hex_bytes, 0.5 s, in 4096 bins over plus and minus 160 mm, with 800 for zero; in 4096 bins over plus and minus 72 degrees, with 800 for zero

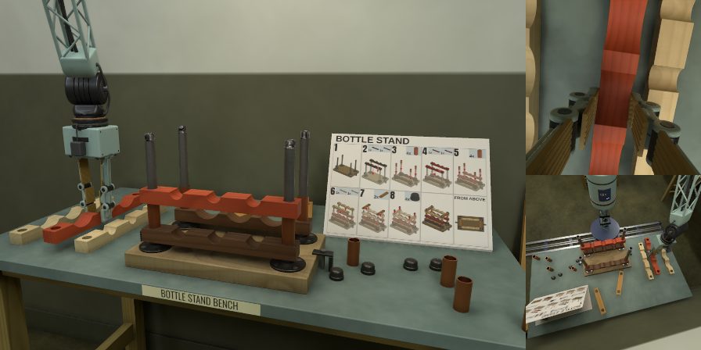R -460 356 1073, 0 100 1, 94 1 -33, 39. Base. Camera 412, 0 23 97, 100 0 0

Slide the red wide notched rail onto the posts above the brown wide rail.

8349B92717F67FC958D5F800800800
